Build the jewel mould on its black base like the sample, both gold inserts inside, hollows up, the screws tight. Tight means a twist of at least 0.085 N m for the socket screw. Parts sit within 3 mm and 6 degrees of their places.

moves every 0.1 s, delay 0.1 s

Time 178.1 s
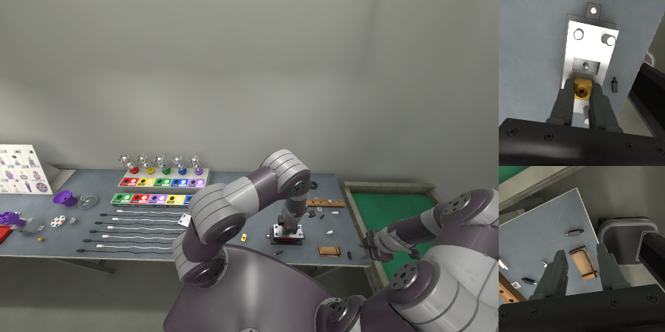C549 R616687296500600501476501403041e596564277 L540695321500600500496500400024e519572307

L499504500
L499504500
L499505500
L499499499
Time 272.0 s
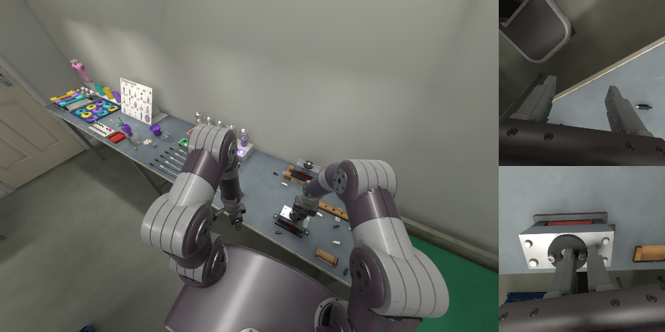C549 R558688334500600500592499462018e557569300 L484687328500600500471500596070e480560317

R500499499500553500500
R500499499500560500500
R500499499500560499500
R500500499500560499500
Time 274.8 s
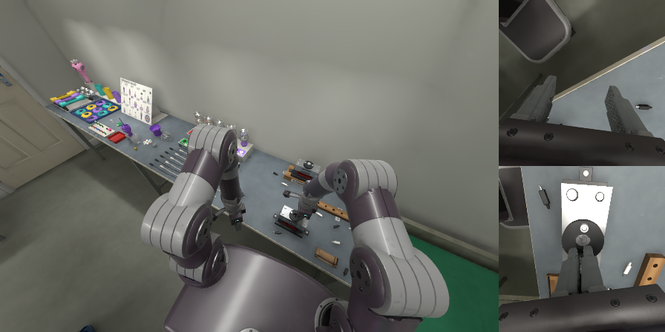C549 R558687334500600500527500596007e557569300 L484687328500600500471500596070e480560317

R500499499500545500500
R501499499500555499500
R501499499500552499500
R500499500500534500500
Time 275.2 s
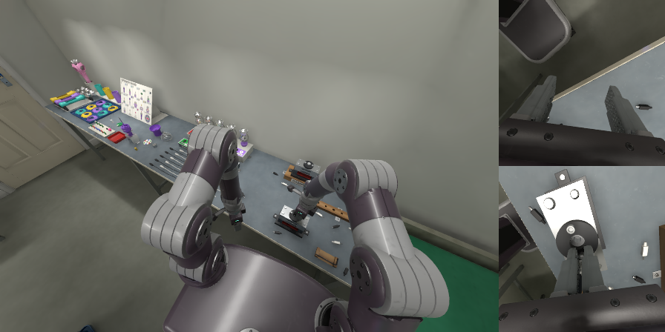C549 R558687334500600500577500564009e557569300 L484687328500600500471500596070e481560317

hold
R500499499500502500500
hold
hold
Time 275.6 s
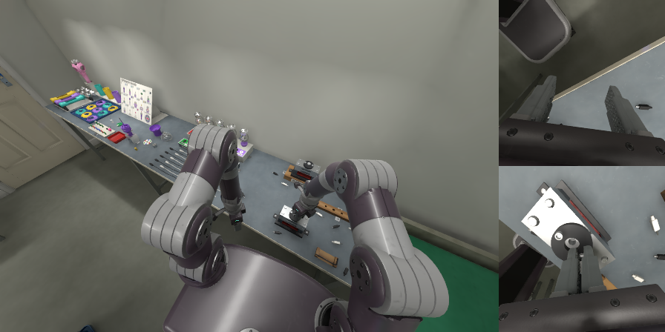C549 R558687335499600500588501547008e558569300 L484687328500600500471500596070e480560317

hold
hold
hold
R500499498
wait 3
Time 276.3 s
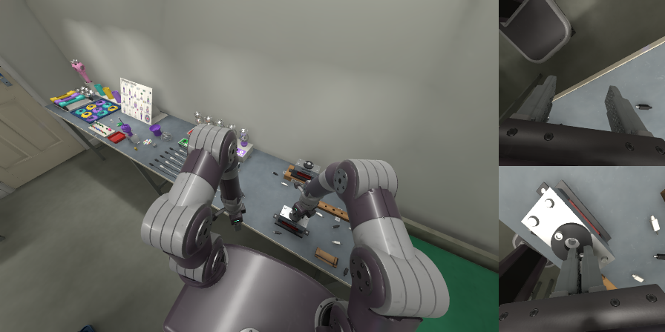C549 R558687334500600500588500547008e557569300 L484687328500600500471500596070e480560317

R500499498500500500510
hold
hold
hold
hold
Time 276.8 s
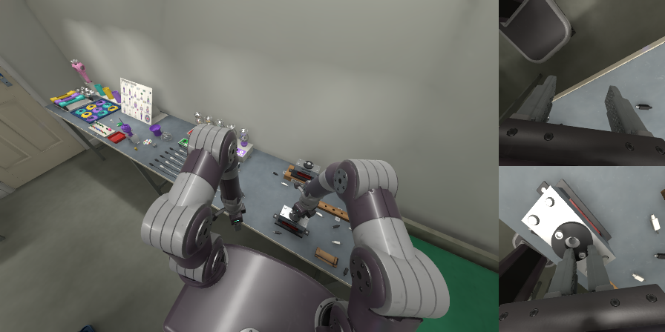C549 R558687334500600500588501547018e557569300 L484687328500600500471500596070e480560317

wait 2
R500496499500477500500
R500492499500454500500
R500490499500443501500
R499491499500442501500
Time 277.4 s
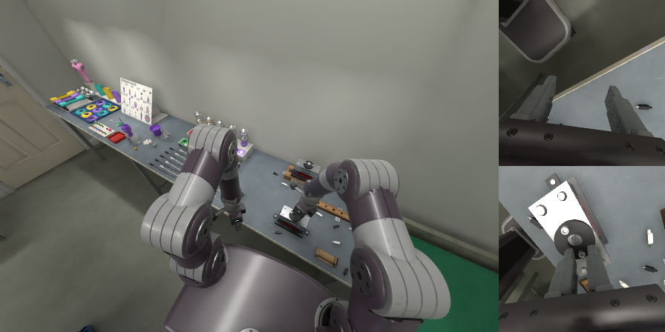C549 R558685334500600500561500579018e557567299 L484687328500600500471500596070e480560317

R498494500500442501500
R496497502501442501500
R495499503500442501500
R495499502500442500500
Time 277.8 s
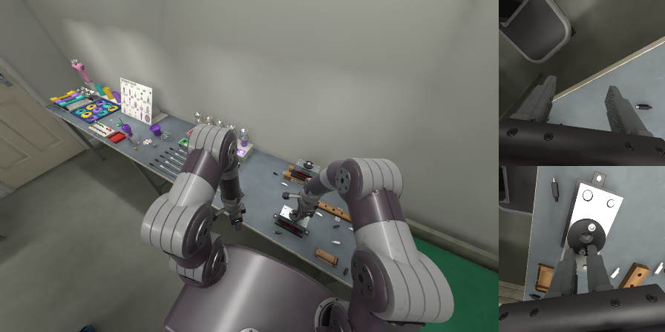C549 R557684335500600500493500600018e557566298 L484687328500600500471500596070e480560317

R495499502500442500500
R494499502500442501500
R494500502500442501500
R495500502500443501500
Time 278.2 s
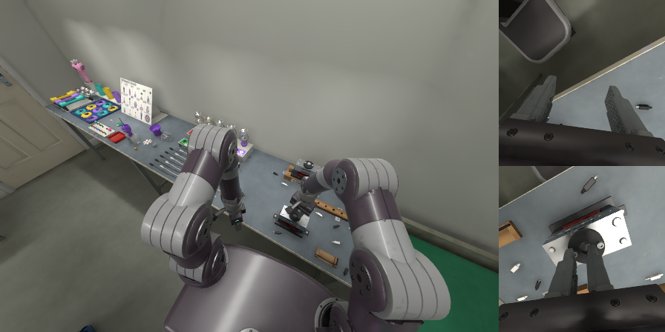C549 R555684336500600500415500553018e555567299 L484687328500600500471500596070e481560317

R495499502500443501500
R495499503500442501500
R495499503501442501500
R495499502501442501500
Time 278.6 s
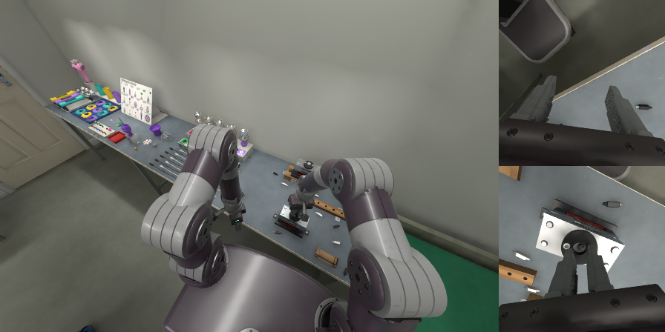C549 R552684338500600499404499473018e554567300 L484687328500600500471500596070e481560317

R495499502500442500500
R495500502500442500500
R494500502500442501500
R495499502501443501500
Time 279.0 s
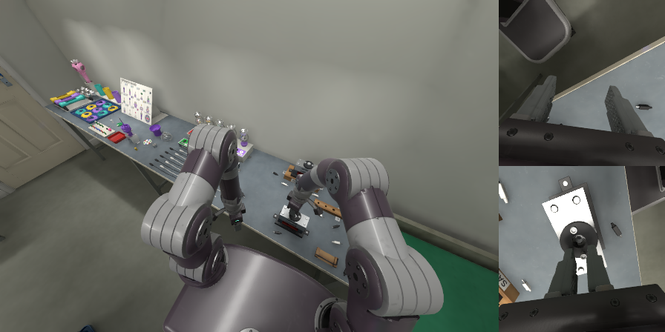C549 R551684339500600499446499416018e553568300 L484687328500600500471500596070e481560317

R497501501501442501500
R499503500501442500500
R500505499500442500500
R501504499500443501500
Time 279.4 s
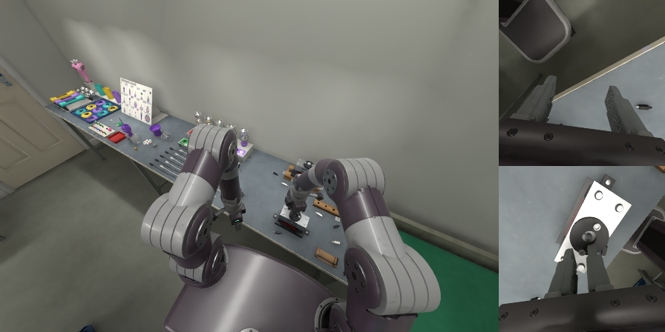C549 R549685340500600500536500407018e552569301 L484687328500600500471500596070e481560317

R500504499500443501500
R500503499501446501500
R500501498501465500500
R501499498500486500500
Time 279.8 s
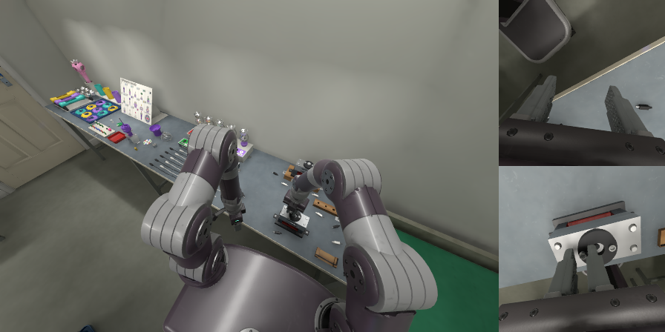C549 R549687340500600500591500458018e552570302 L484687328500600500471500596070e481560317

R500499499
hold
hold
hold
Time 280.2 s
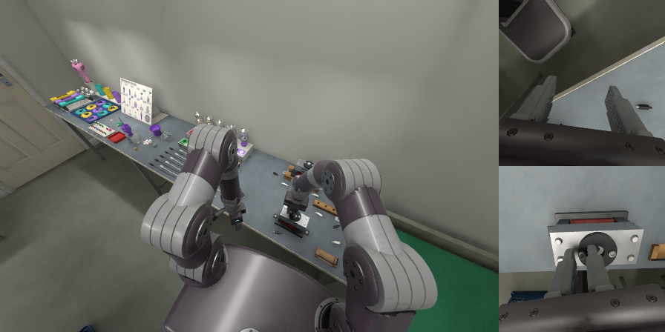C549 R549687340500600499593500463018e552570302 L484687328500600500471500596070e481560317

R501499499500524500482
R501499499500547500500
R501499499500558499500
R500499499500559499500
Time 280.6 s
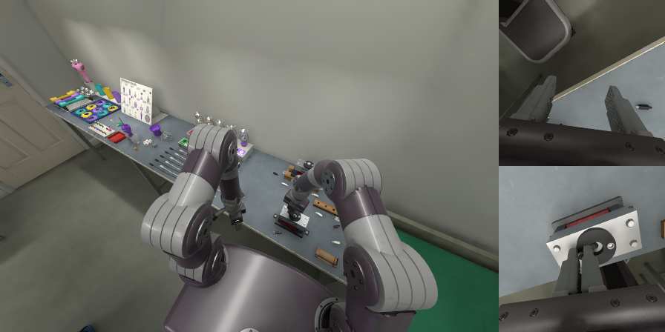C549 R549687340499600499570500428008e552570302 L484687328500600500471500596070e481560317

R500499499500559499500
R500499499500559499500
R500499499500559499500
R500499499500559499500
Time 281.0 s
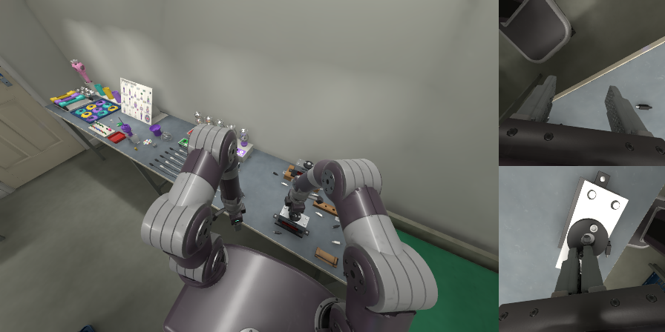C549 R549687340500600500481500402007e552570302 L484687328500600500471500596070e481560317

R500499499500559500500
R500499499500558500500
R500500499500559500500
R500500499500559499500
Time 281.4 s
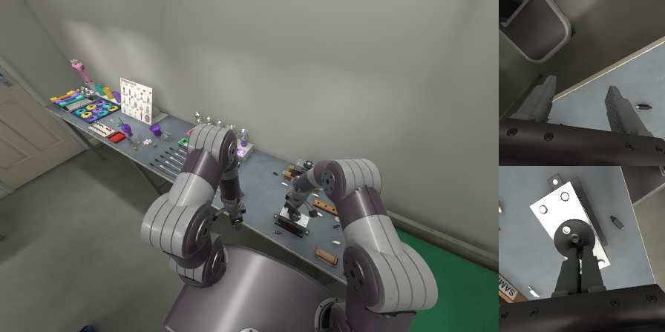C549 R549687340500600500414500449007e552570302 L484687328500600500471500596070e481560317

R500500499500559499500
R500500499500559500500
R500500499500559500500
R500500499500559500500
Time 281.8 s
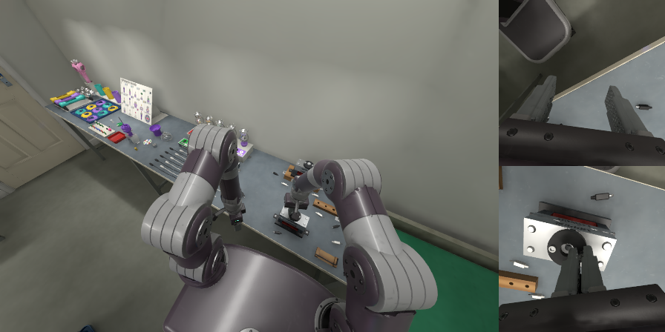C549 R549687340500600500405500531007e552570302 L484687328500600500471500596070e481560317

R500500499500558499500
R501500499500558499500
R501500499500559499500
R501500499500559500500
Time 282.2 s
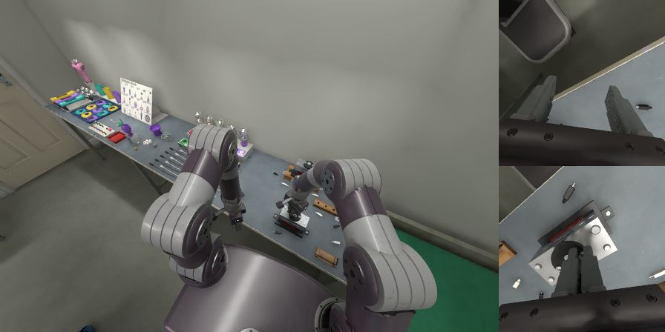C549 R549687340500600499460500592007e552570302 L484687328500600500471500596070e481560317

R501500499500559499500
R501500499500559499500
R500500499500558499500
R500500499500559499500
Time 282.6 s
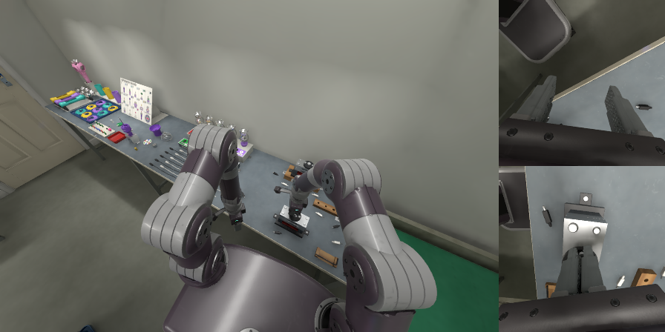C549 R549687340499600499542501591007e552570302 L484687328500600500471500596070e481560317

R500500499500559499500
R500500499500555499500
R500500498500535499500
R500500498500513500500
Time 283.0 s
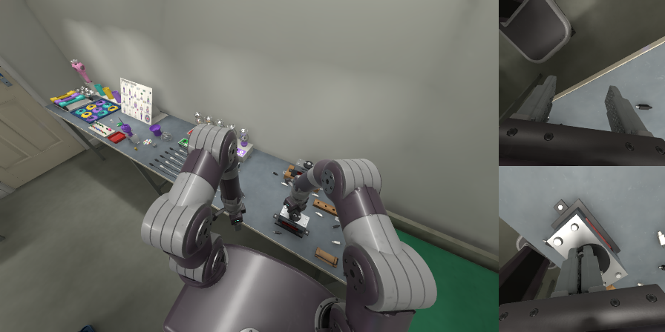C549 R549687340500600499591501540007e552570302 L484687328500600500471500596070e481560317

R500500498500502500500
hold
hold
R500500498500496500511
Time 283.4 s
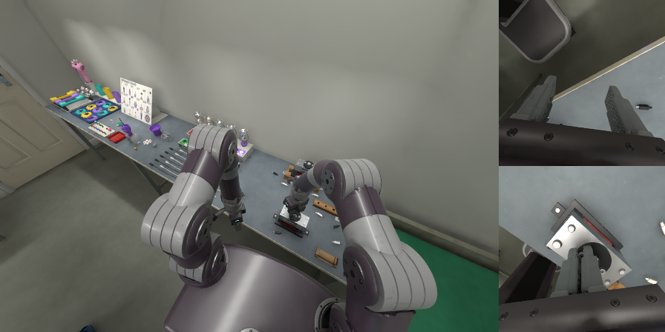C549 R549687340500600500592500539007e552570302 L484687328500600500471500596070e481560317

R500500498500476500500
R500500499500454501500
R500499500500443501500
R501499500501441501500
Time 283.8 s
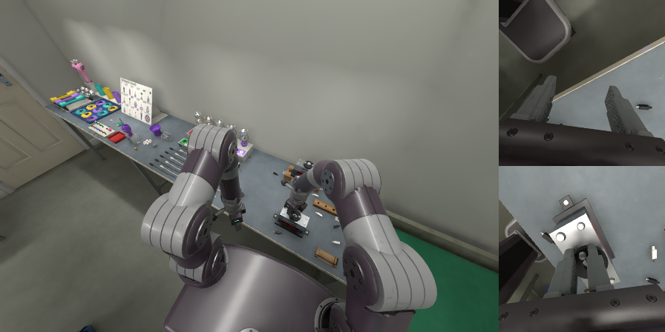C549 R549687340500600499559501581018e552571302 L484687328500600500471500596070e481560317

R501499499501441501500
R500499499500440501500
R500499499500440500500
R500499499500440500500
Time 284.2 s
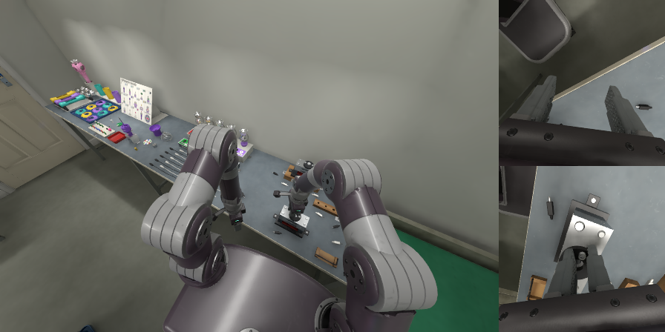C549 R549687340500600500478500597018e552570302 L484687328500600500471500596070e481560317

R500499499500440501500
R500499499500440501500
R500499499500440501500
R500499499500440501500
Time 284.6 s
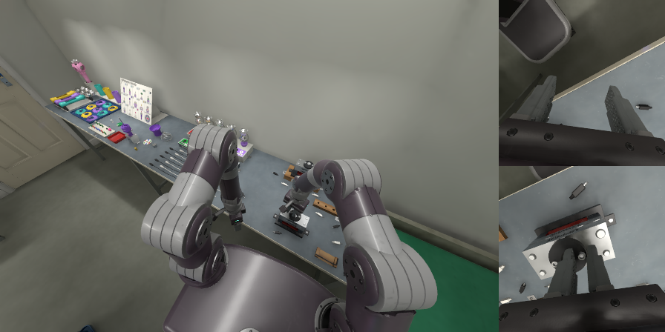C549 R549687340500600499411500546018e552570302 L484687328500600500471500596070e481560317

R500499499500441501500
R501499499501440500500
R501499499501440500500
R500500498500440501500
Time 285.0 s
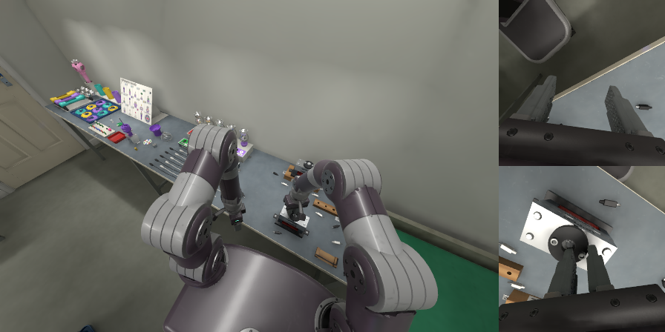C549 R549687340500600500407500463018e552570302 L484687328500600500471500596070e481560317

R500500499500440501500
R500499499500440500500
R500499499500440500500
R500499499500441501500
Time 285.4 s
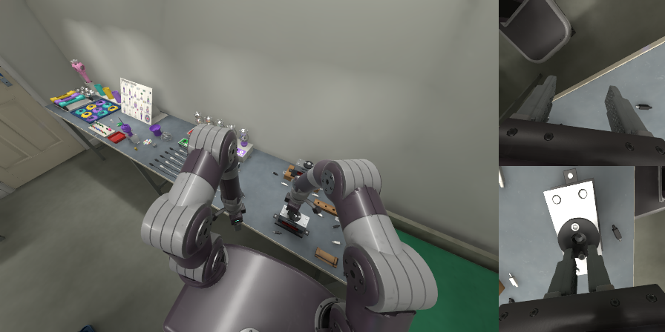C549 R549687340500600499458499409018e552570302 L484687328500600500471500596070e480560317

R500499499500441501500
R500499499501440501500
R500499499501440501500
R501499499501440500500
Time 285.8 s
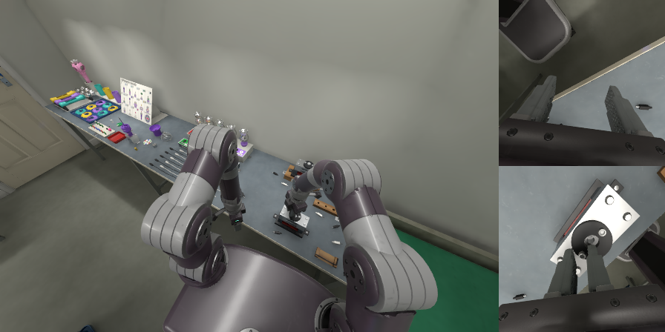C549 R549687340499600500551500414018e552570302 L484687328500600500471500596070e481560317

R501499499500440500500
R500500499500444501500
R500500499500465501500
R500499499500486500500
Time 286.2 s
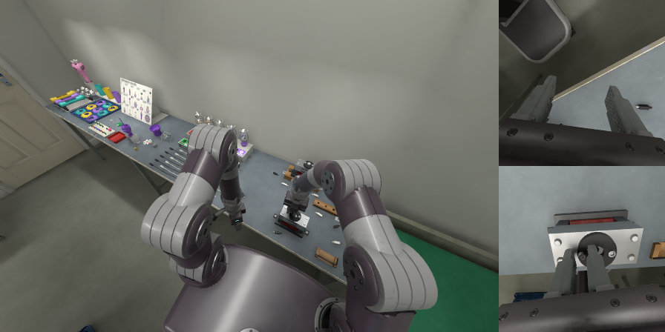C549 R549687340500600499595500470018e552571302 L484687328500600500471500596070e481560317

hold
hold
R500499498501525500481
R500499498500549500500
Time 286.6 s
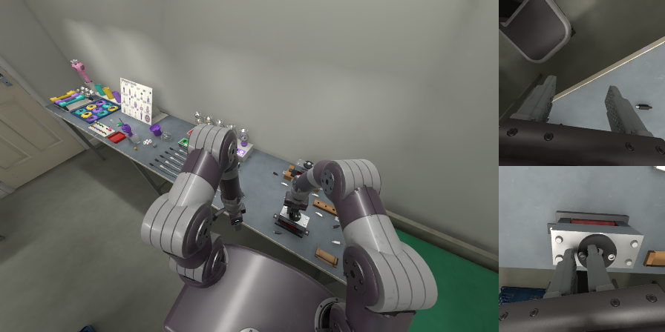C549 R549687340500600500592500461008e552570302 L484687328500600500471500596070e481560317

R500499499500559500500
R500499499500559499500
R501500499500560499500
R501500499500560499500
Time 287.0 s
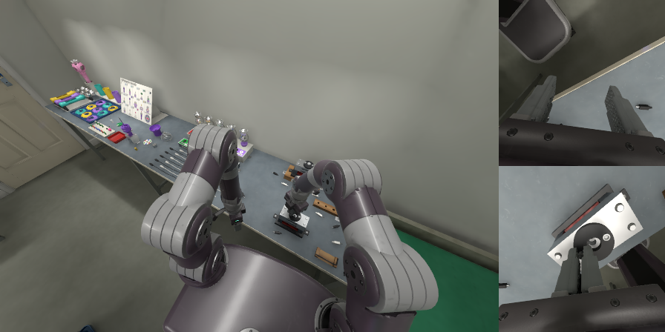C549 R549687340500600500541500409007e552570302 L484687328500600500471500596070e481560317

R501500499500560499500
R500500499500560499500
R500500499500560500500
R500500499500560500500
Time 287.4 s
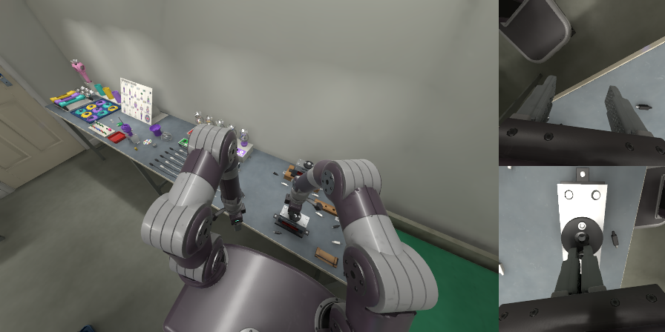C549 R549687340500600500448500415007e552570302 L484687328500600500471500596070e481560317

R500500499500560500500
R500500499500560500500
R500500499500560500500
R500500499500560500500
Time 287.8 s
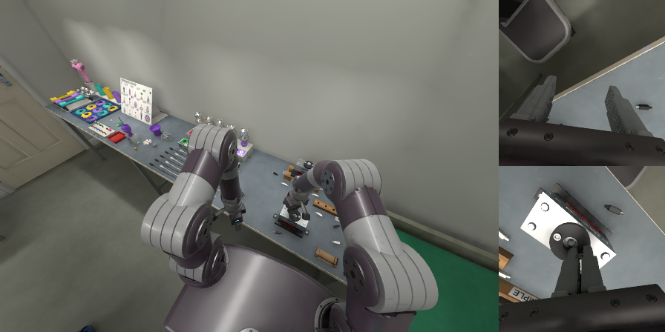C549 R549687340500600500401500484007e552570302 L484687328500600500471500596070e481560317

R500500499500560500500
R500500499500560500500
R500500499499560500500
R500500499499560500500
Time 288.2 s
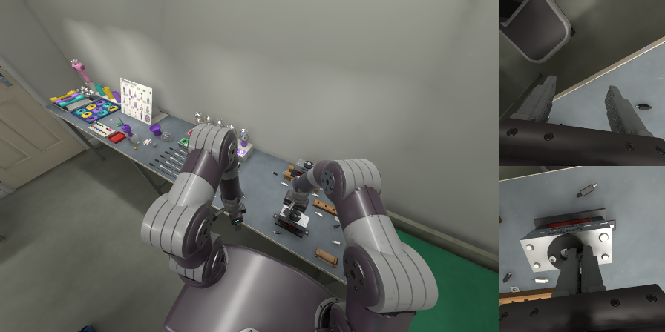C549 R549687340499600500424500565007e552570302 L484687328500600500471500596070e480560317

R500500499500560499500
R500500499500559499500
R500500499500560499500
R500500499500560499500
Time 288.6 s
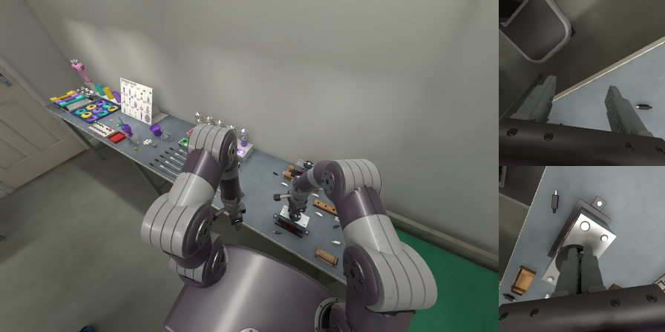C549 R549687340500600499500501600007e552571302 L484687328500600500471500596070e481560317

R500500499500560499500
R500500499500560499500
R500500499501560499500
R500500499501555499500
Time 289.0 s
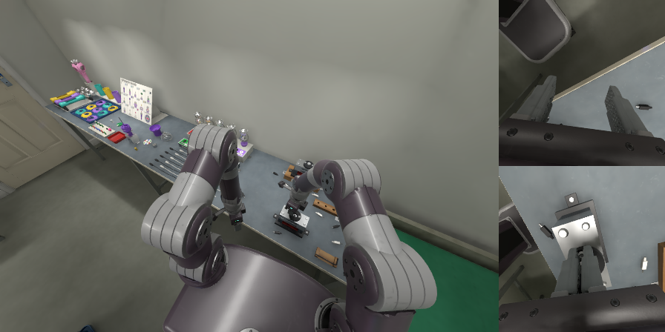C549 R549687340500600499576500565007e552571302 L484687328500600500471500596070e481560317

R500500499500536500500
R500500499500514500500
hold
hold
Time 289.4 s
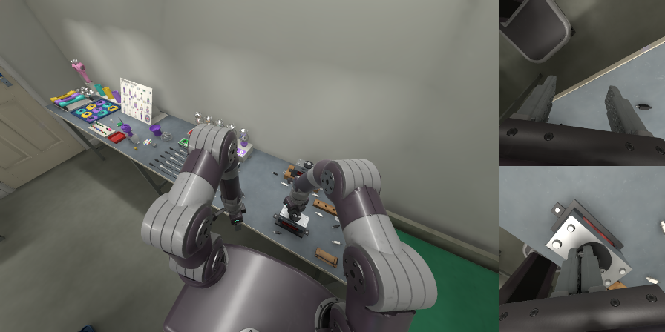C549 R549687340500600500593500538007e552571302 L484687328500600500471500596070e481560317

R500500499500496500511
R500500499500476500500
R500500499500454501500
R500499499501442501500
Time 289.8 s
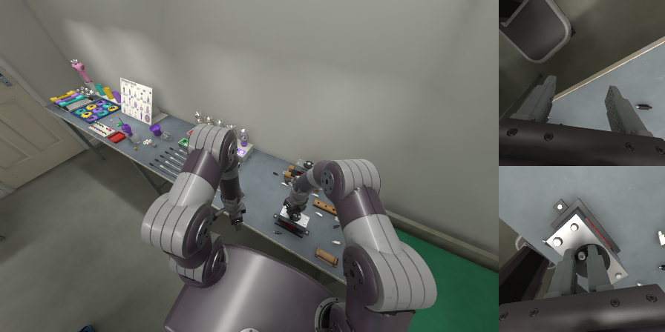C549 R549687340500600499576501566018e552571302 L484687328500600500471500596070e481560317

R500499499501440501500
R500499499500440501500
R500499499500440500500
R500499499500440500500
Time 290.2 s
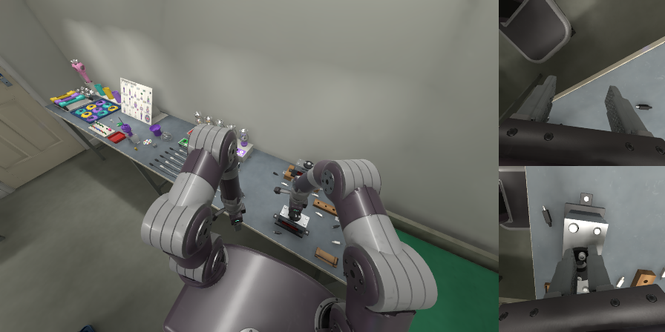C549 R549687340500600500499500600018e552571302 L484687328500600500471500596070e481560317

R500499499500440501500
R500499499500440501500
R501499499500440501500
R501499499500440501500
